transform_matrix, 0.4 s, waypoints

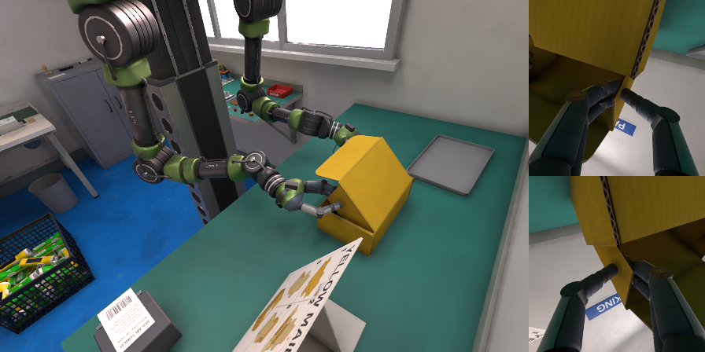R 539 -58 126, 88 45 -13, -43 89 16, 0, tips 0 -7 144, 12 9 147, -12 11 146. L 528 165 124, 91 -38 -14, 36 92 -15, 0, tips 0 13 143, 12 -3 146, -12 -4 145. Base. Camera 745 -477 602, -57 52 -63, 74 66 -12
right matrix: -0.189 -0.431 0.883 0.539 0.085 0.888 0.451 -0.058 -0.978 0.160 -0.132 0.126; gripper: 0.000; thumb: 0.000 -0.007 0.144; index: 0.012 0.009 0.147; middle: -0.012 0.011 0.146
left matrix: -0.186 0.362 0.914 0.528 -0.088 0.920 -0.382 0.165 -0.979 -0.151 -0.139 0.124; gripper: 0.000; thumb: 0.000 0.013 0.143; index: 0.012 -0.003 0.146; middle: -0.012 -0.004 0.145
base: 0.000 0.000 0.000

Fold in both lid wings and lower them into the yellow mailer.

right matrix: -0.195 -0.436 0.879 0.537 0.077 0.886 0.457 -0.057 -0.978 0.157 -0.139 0.122; gripper: 0.001; thumb: 0.000 -0.009 0.144; index: 0.012 0.010 0.147; middle: -0.012 0.012 0.146
left matrix: -0.184 0.363 0.913 0.528 -0.090 0.919 -0.384 0.165 -0.979 -0.153 -0.137 0.125; thumb: 0.000 0.008 0.142; index: 0.012 0.005 0.142; middle: -0.012 0.001 0.143
